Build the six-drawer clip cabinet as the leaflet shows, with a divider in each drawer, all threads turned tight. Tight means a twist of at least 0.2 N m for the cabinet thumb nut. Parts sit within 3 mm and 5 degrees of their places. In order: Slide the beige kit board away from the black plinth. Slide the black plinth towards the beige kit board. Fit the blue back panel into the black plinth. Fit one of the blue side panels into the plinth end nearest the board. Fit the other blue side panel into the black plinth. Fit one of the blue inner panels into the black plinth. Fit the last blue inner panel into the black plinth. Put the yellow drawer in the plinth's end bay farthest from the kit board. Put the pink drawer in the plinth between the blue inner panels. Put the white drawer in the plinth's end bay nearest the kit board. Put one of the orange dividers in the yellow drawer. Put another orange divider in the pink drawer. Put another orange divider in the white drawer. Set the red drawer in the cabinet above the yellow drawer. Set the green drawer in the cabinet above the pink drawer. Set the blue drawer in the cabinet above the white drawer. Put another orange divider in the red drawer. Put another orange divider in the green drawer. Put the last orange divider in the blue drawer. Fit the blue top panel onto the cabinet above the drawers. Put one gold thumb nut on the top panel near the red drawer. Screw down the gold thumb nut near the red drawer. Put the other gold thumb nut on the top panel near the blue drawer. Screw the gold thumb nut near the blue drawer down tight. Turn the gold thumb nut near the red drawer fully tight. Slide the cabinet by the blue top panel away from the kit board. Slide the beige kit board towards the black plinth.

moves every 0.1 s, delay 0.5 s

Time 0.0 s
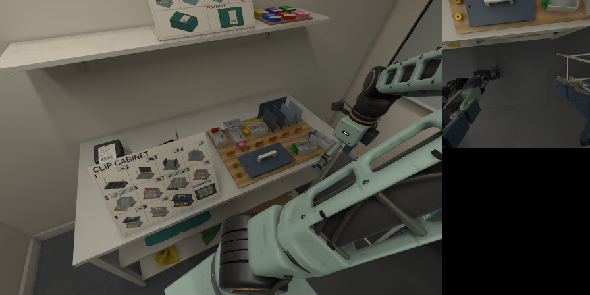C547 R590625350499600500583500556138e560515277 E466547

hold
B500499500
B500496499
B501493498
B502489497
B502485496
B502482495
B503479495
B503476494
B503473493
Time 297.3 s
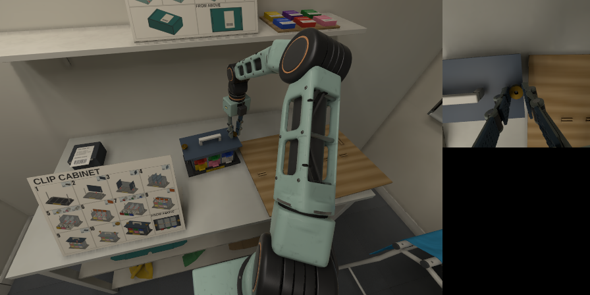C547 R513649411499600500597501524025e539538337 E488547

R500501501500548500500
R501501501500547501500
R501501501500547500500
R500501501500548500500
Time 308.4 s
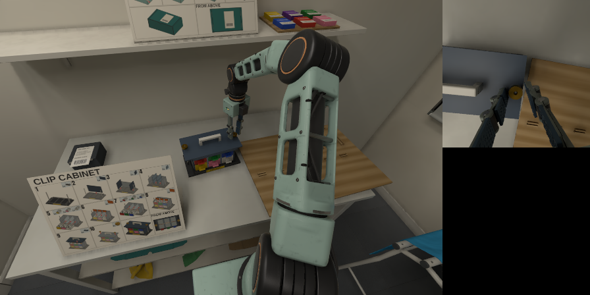C547 R513649411500600499550501587036e543540338 E488547

R500501500500441500500
R500501500499440500500
R500500500499442500500
R499500500500441500500
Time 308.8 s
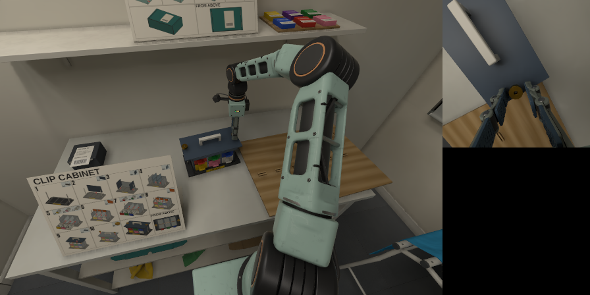C547 R513649411500600499475501597036e549544338 E488547

R500500500500442500500e513512501
R500500500500446500485
R500500500500466501500
hold
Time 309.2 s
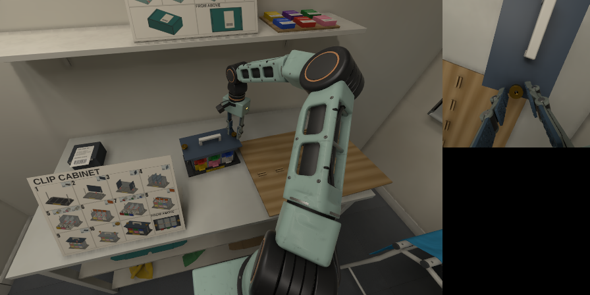C547 R513649411500600499405500532036e555549340 E488547

R500500500500498500500
hold
hold
R500500500500501500494
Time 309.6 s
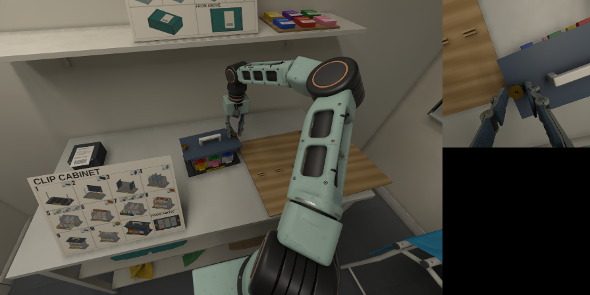C547 R513649411500600500407500463033e559554340 E488547

hold
hold
hold
hold
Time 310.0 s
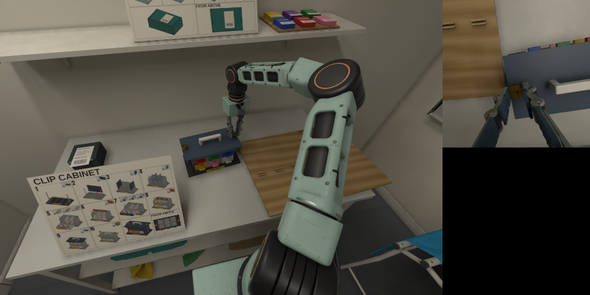C547 R513649411500600500409500458025e559554340 E488547

R500500500500523500500
R500500500500546500500
R500500500500555500500e491490498
R500500500500554500500
R500500500500555500500
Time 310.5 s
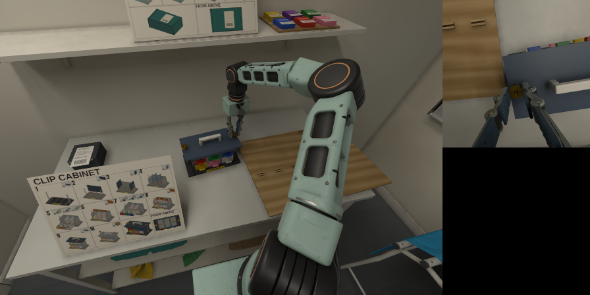C547 R513649411500600500407500462025e559554340 E488547

R500500500500554500500
R499500500500555500500
R499500500500555500500e489492499
R499500500500555500500
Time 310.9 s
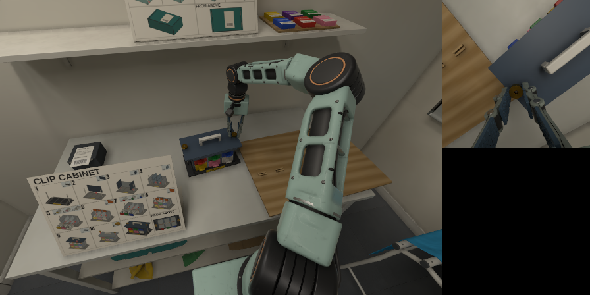C547 R513649411500600499405500532025e555549339 E488547

R499500500500554500500
R499500501500555500500
R499500501500554500500
R499500501500555500500
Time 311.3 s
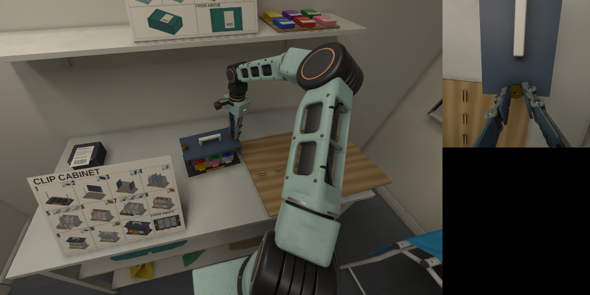C547 R514649411499600499468500595025e550545339 E488547

R499500501500555500500e487494499
R499499502500555500500
R499499502500554500500
R499499502500555500500
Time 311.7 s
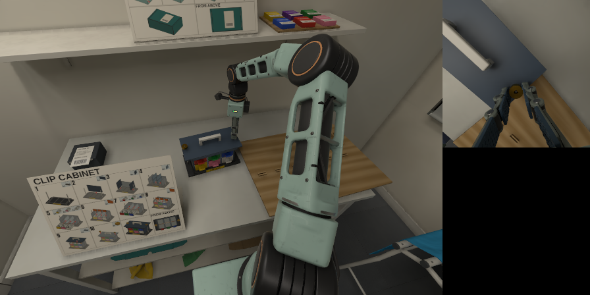C547 R514649411499600500548501588025e544541338 E488547

R500499502500555500500
R500499502501555500500
R500499502501555500500
R500499502501555500500e487497498
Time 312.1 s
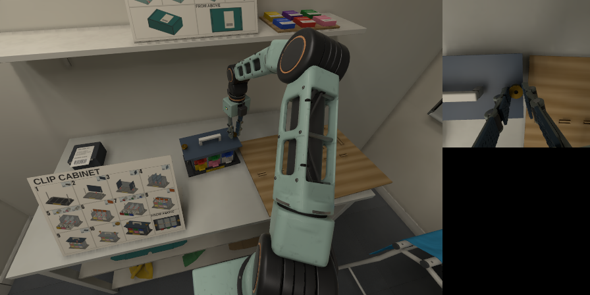C547 R513650411500600499594501535025e538538337 E488547

R500499502501554500500
R501499502501555500500
R501499502501555500500
R501499502501555500500
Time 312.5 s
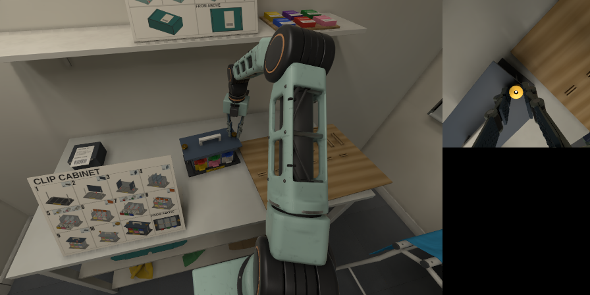C547 R513650410500600499589500455025e530536336 E488547

R501499502501554500500
R501499501500554500500
R501499501500551499500
R501498501500532499500
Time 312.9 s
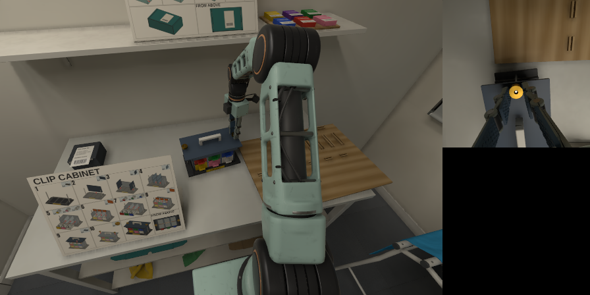C547 R513650411499600499517500401025e524535336 E488547

hold
hold
hold
R501498501500500500511
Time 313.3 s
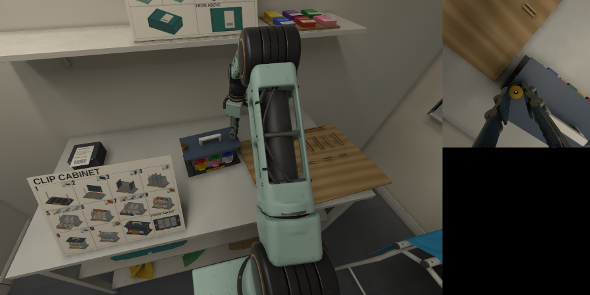C547 R513650411499600499450499413025e517535335 E488547

hold
hold
hold
R500502499500486499500e507499500
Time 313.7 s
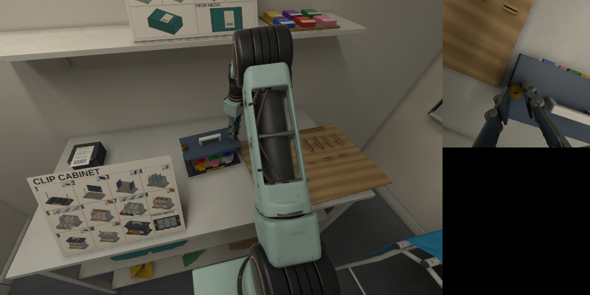C547 R513650411500600499442499419025e516535335 E488547

R500501499500463499500
R500500500500447500500
R500501500500441500500
R500501500500441500500
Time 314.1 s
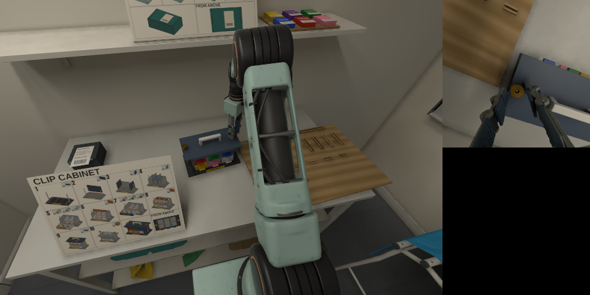C547 R513649411500600499443499418036e516535335 E488547

R500501499500441500500
R500500499499440500500
R500500500499441500500
R500501500500441500500e521504502
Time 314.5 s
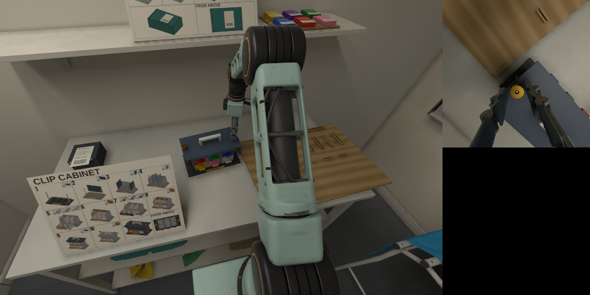C547 R513649411500600500507500400036e522535335 E488547

R500501500500442500500
R501500500500441500500
R500500500500441500500
R500500500499442500500
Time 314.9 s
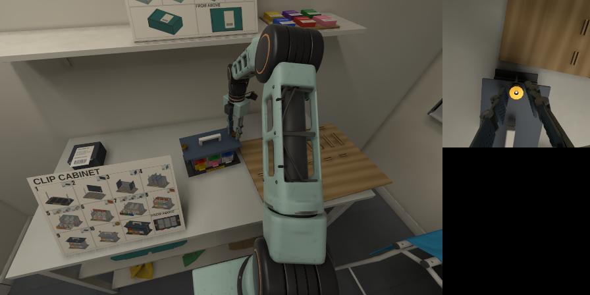C547 R513650411500600500588500452036e529536336 E488547

R500500500499441500500
R500500500500442500500
R500500499500441501500e519509502
R500500500500441500500
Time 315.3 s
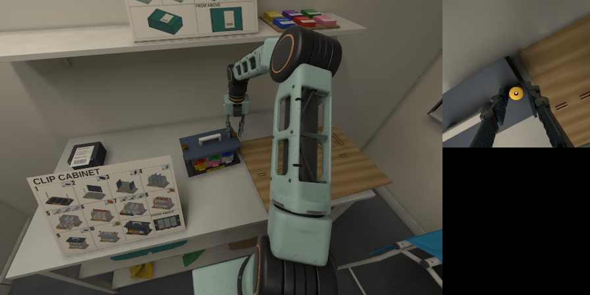C547 R513650411500600500596500527036e537538337 E488547

R500501500500442500500
R499500500500442500500
R500500500500441500500
R500500500500442500500e515512503
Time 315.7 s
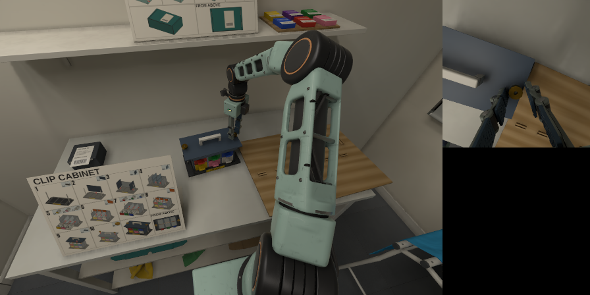C547 R513649411499600499540501592036e544541338 E488547

R500501500500440500500
R500500500500441500500
R500500500500441500500
R500500500500441500500e512513503
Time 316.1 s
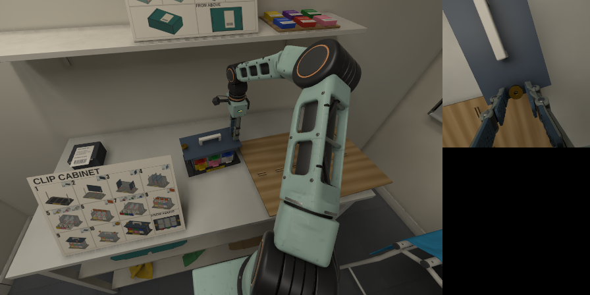C547 R513649411500600499455500589036e550545339 E488547

R500500500500441500500
R500500500500455500485
R499500500500478500500
hold
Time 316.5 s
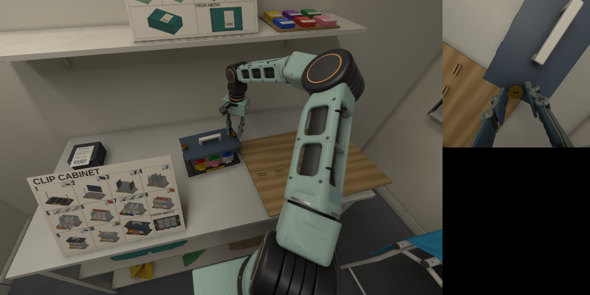C547 R514649411500600499400500510036e556550340 E488547

hold
R500500500500500500500
hold
R500500500500500500494
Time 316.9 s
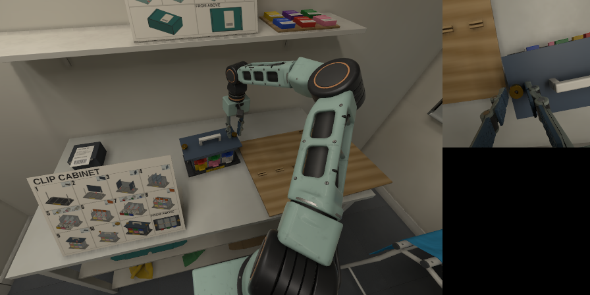C547 R513649411500600500409500458026e559554340 E488547

hold
hold
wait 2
R500500500500523500500
R500500500500546500500e494493499
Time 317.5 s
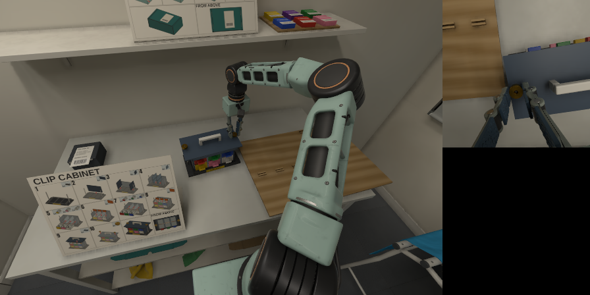C547 R513649411500600500409500458025e559553340 E488547

R500500500500554500500
R500500500500555500500
R500500500500555500500
R500500500500554500500
R499500500500554500500
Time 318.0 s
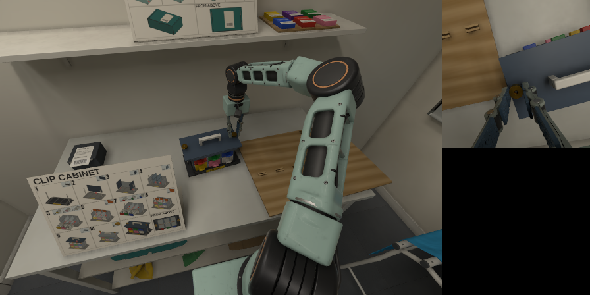C547 R513649411500600499400500501025e557552340 E488547

R499500500500555500500e490491498
R499500500500555500500
R499500500500555500500
R499500501500554500500
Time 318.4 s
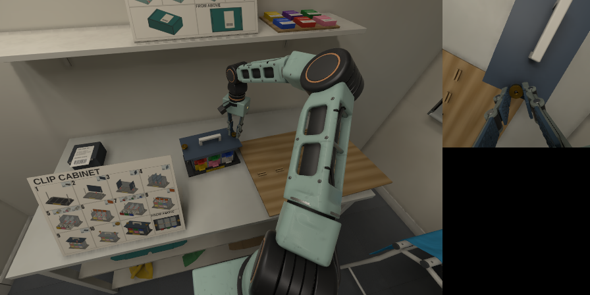C547 R514649411500600499425500566025e552547339 E488547

R499500501500554500500
R499500501500554500500
R499500501500556500500e487494498
R499500502500555500500
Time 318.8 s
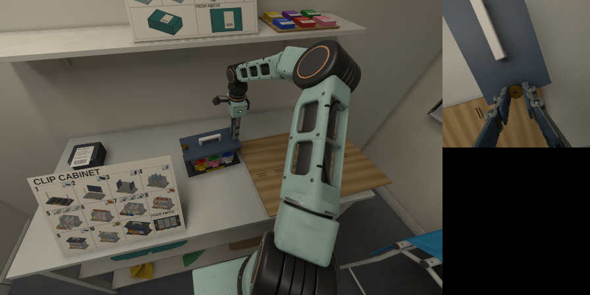C547 R514650411499600499498501600025e547543338 E488547

R499500502500555500500
R499499502500555500500
R500499502500555500500
R500499502500555500500
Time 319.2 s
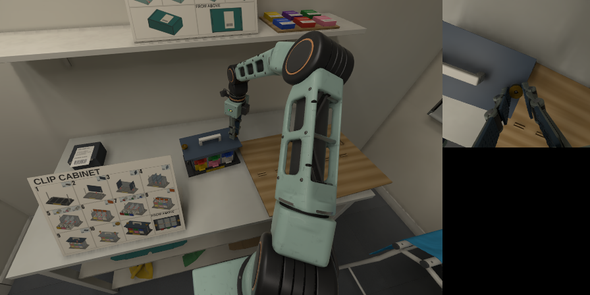C547 R514650411499600499579501562025e541539337 E488547

R500499502501554500500e486496499
R500499502501555499500
R500499502500555499500
R500499502500554500500
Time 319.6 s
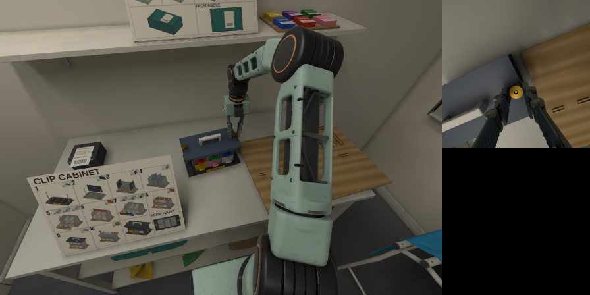C547 R513650410499600499600501494025e534537337 E488547

R501499502500554500500
R501499502500555499500
R501499502500554499500e485500499
R501499501500555499500
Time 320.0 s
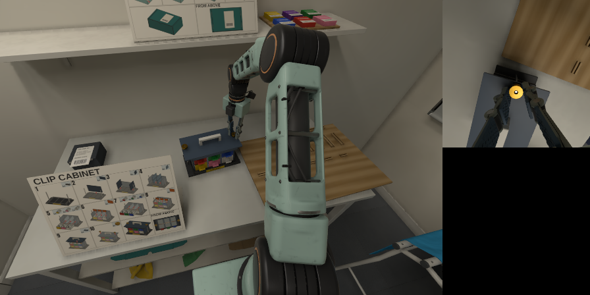C547 R513650411499600499556500417025e528535336 E488547

R501499501500551499500
R501499501500533499500
hold
hold
